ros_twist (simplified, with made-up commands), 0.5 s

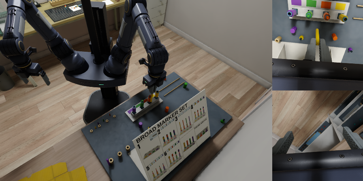R 390 -200 1077, 0 0 -100, 0 100 0, 110. L 381 415 1073, 0 0 -100, -69 72 0, 8. Base. Camera 905 366 1726, -62 -4 -78, -9 100 2

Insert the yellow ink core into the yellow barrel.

right_twist: {linear: {x: 0.000, y: 0.001, z: 0.000}, angular: {x: 0.00, y: 0.00, z: 0.00}}
right_gripper: {position: 0.110}
left_twist: {linear: {x: -0.152, y: 0.067, z: 0.007}, angular: {x: 0.00, y: 0.00, z: 0.00}}
left_gripper: {position: 0.007}
cmd_vel: {linear: {x: 0.000, y: 0.000}, angular: {z: 0.000}}
